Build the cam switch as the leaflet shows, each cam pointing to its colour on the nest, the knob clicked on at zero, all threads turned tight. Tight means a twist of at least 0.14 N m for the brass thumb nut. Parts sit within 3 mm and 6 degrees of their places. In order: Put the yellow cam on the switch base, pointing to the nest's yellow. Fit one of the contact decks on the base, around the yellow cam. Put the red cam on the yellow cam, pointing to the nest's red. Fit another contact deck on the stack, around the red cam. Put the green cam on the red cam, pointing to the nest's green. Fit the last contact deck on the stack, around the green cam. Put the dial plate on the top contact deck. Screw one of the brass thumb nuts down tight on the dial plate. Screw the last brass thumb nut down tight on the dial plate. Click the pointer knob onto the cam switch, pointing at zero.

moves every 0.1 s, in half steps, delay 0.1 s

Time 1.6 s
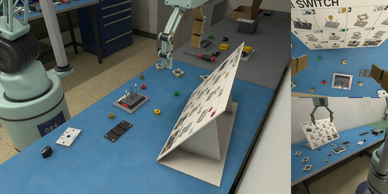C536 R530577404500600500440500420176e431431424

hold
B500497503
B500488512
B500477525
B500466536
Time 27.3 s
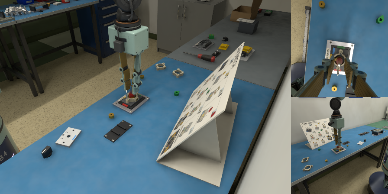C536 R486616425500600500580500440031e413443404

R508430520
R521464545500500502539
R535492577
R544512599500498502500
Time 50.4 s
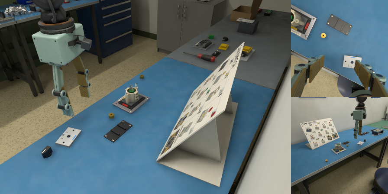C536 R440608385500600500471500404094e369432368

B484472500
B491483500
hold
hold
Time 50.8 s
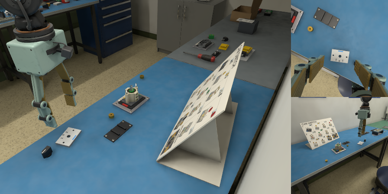C536 R433608374501600500471501404094e360432356

hold
hold
hold
R500516500
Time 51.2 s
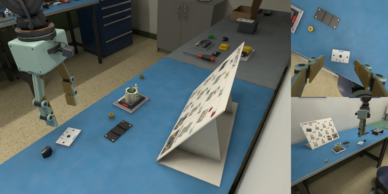C536 R433608375500600500471500404094e360432356

R498534498
R500548498
R498554498
R498558498
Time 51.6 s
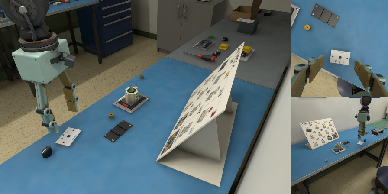C536 R433616375500600500471500404094e365434357

R499560496
R500556498
R498552498
R498536498
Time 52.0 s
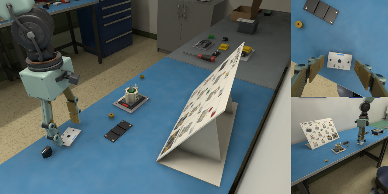C536 R433629374500600500471500404094e377440360

R500520500500502498479
R500508500
hold
R500500500
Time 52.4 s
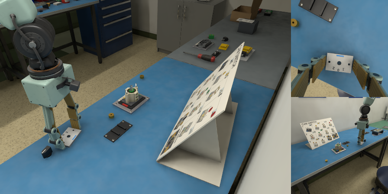C536 R433633374500600500470500405078e381442361

hold
hold
R500496500500500500495
R500480500500498500500
R502462502500494500500
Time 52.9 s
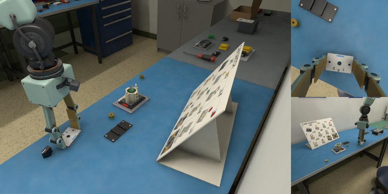C536 R433633374501600500470500405077e381442361

R514452513500478500500
R529452527500458500500
R543462540500440502500
R551472548500426502500
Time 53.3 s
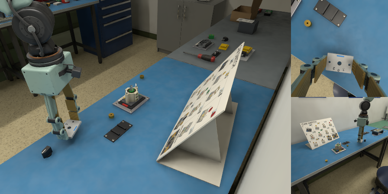C536 R436623377501600500487500401077e374439360

R554478553500420500500
R552478552502420498500
R553478550502420498500
R555478551502420498500
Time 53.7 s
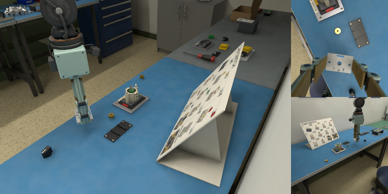C536 R447617388499600499545500411077e377441365

R554478553502420498500
R555478551502420498500
R553478550502420498500
R553478550503422497500
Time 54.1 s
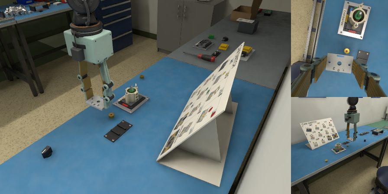C536 R459612399499600500589501454077e381444370

R553486550503422497500
R553492550502420498500
R554498553502420498500
R553502550502420498500
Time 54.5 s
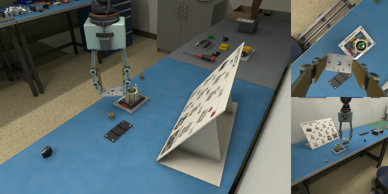C536 R471608410499600500599501514077e387449376

R551504550503422497500
R549504547503426497500
R539504537501442496500
R526506522500462498500
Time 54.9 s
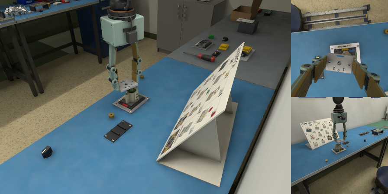C536 R482609421498600500573501568077e395456382

R512504511503482497500
hold
hold
hold
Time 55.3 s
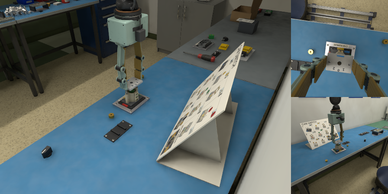C536 R486610424500600500560500580077e397458384

R498502500
R498506502
R500508502
R500512500
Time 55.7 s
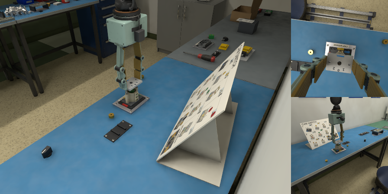C536 R485610424500600500560500580077e397458384

R500520500
R500528500
R500528500
R500522500
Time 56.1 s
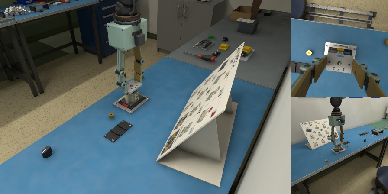C536 R485615424500600500561500580077e399460385

R500512500
hold
hold
R500500500500500500511
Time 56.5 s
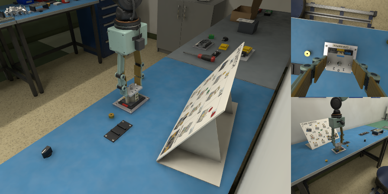C536 R485618424500600500561500580077e400461385

hold
hold
hold
hold
hold
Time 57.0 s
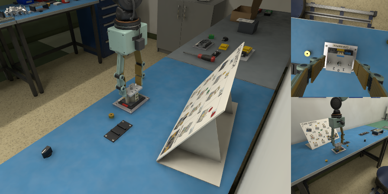C536 R485618424500600500561500580088e400461385

R500490500
R500472500
R498448498
R497430495
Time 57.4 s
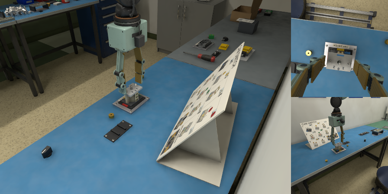C536 R485613424500600500561500580088e399460385

R485440476500498500460
R464472447500496502460
R449506424500496502460
R441528412500496502500
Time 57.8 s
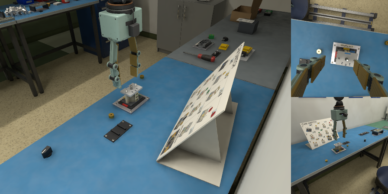C536 R480604416500600501559499581088e391453379

R446552419
R462582441498498502460
R475588464495498503472
R486566479
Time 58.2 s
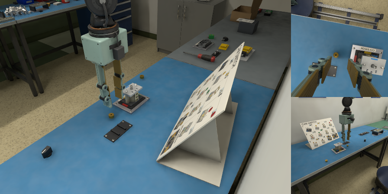C536 R470618401500600502557498582044e389449372

R492536490
hold
R500502500500500500500
hold
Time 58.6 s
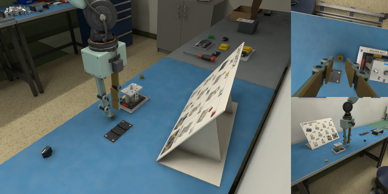C536 R468625399499600500557500582037e394452373

hold
R500518500
R502534500
R502534500
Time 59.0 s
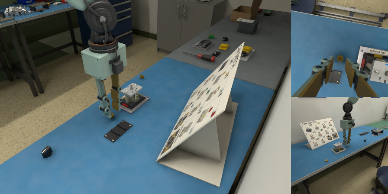C536 R468627399499600500557500582037e395453373

R500522500
R500510500
hold
hold
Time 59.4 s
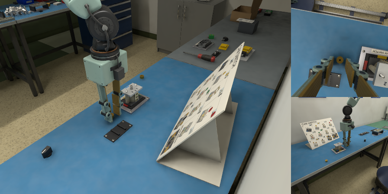C536 R469632399499600500557500582037e398456374

R500500500500500500478
hold
hold
hold
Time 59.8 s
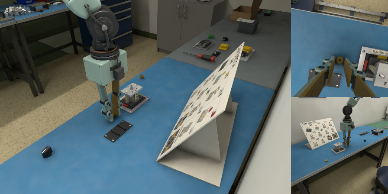C536 R468631399499600500557500582022e398456374

hold
hold
R500490500500500500495
R500474500
R501448504500498500500
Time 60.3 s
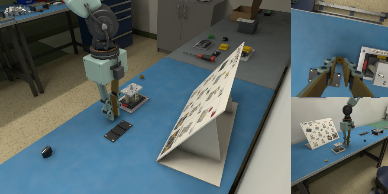C536 R468630399499600500557500582020e397455374

R506420509
R516406520498496500500
R527410535500492502500
R542438552500490502500
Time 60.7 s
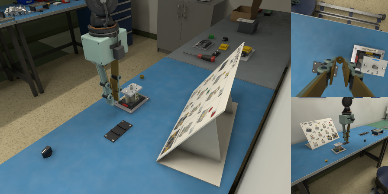C536 R471612402501600500555500584020e389449372

R553476567500488502500
R551504566500488500500
R537514549500490498500
R521510527503494497500
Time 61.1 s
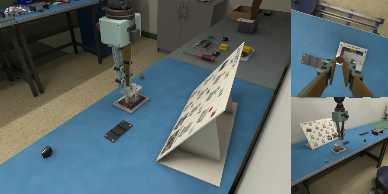C536 R481607415498600498547502588020e393453378

R510506510
hold
hold
R500508500
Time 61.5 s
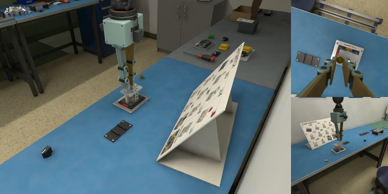C536 R483608417500600500546500589020e395455380

R500514500
R502518502
R500516502
R500516500
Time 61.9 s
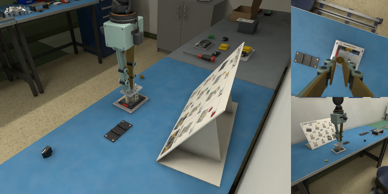C536 R483611417500600500546500589020e396456380

R498514498500504498500
R498510498502534498500
R497504497502564500500
R497502495500576502500
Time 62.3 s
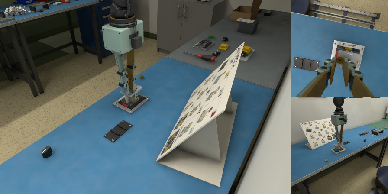C536 R483613417500600501561499579020e396457380

R497502497500580502500
R495502497500582500500
R495502497500580500500
R494502499500580502500
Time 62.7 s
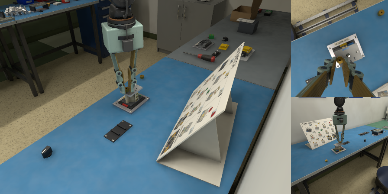C536 R482613416501600501596499529020e396456380

R496502499500580502500
R496502501500578502500
R496502501500578500500
R495502503500580500500
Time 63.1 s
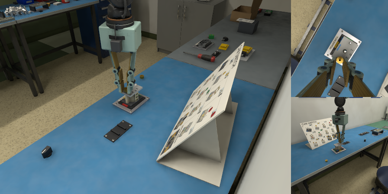C536 R480613416500600500595500469020e395455380

R495502503500580500500
R497502503500580502500
R497502505500578502500
R497502505500578500500
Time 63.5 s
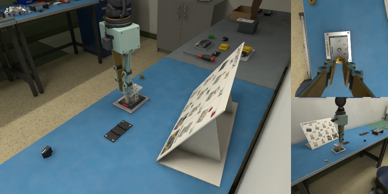C536 R479613417500600500560500420020e394455380

R499502506502580500500
R499502504502580500500
R501502504502580500500
R501502506500580500500
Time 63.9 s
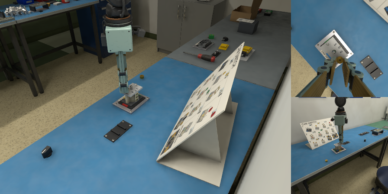C536 R479613418500600500502500400020e394455381

R503502507500580500500
R503502505502580500500
R503502503502574500500
R502502502502544500500
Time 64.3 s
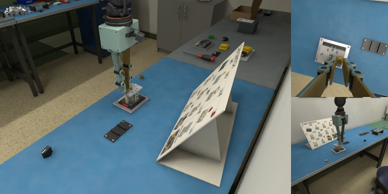C536 R479613420500600500444500417020e394456382

R500502500500514500500
hold
R500502500500500500500
hold
R500502498500500500510
R500502498500500500504
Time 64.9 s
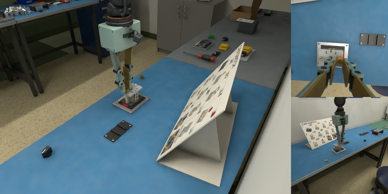C536 R479613420500600500434500425020e395456382

hold
R500500500
R500498500500494500500
R498490498500466500500
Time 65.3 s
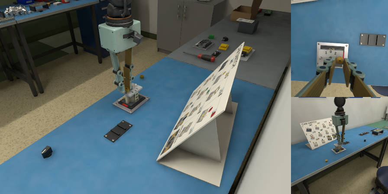C536 R479614420500600500434500425024e395456382

R499484496500436500500
R499486496500424500500
R499496496500424500500
R499500494500424500500
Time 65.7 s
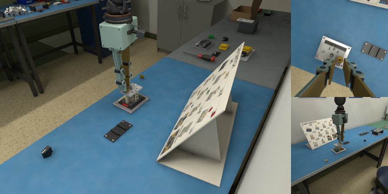C536 R479611419500600500469500405024e393455381

R499500494500422500500
R501500494500422500500
R501500496500424500500
R503500497500424500500
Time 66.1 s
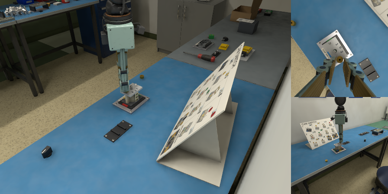C536 R479611418500600500528500404024e393454380

R503500497498422500500
R503500495498424500500
R503500497500424500500
R505500497500424500500
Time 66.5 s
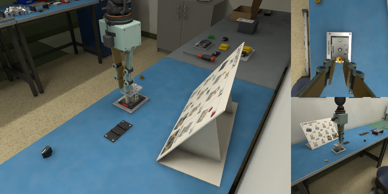C536 R480611417500600500577500436024e394454380

R506500499500422500500
R506500499500422500500
R506500499500422500500
R506500501500422498500
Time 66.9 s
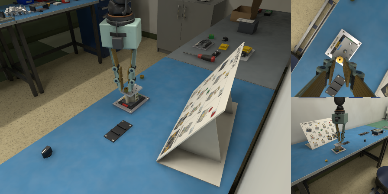C536 R481611416500600500600500490024e395455380

R506500501500420498500
R503500503500420500500
R505502503500420500500
R505504503500420500500
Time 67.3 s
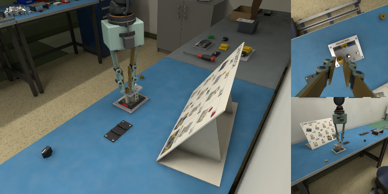C536 R482611417500600500587500550024e395455380

R503506503500432500500
R502510502500464500500
R500510500500490498492
hold
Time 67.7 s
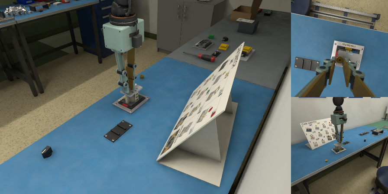C536 R483613417499600500555500584024e396457381

R498500500500502500500
hold
hold
hold
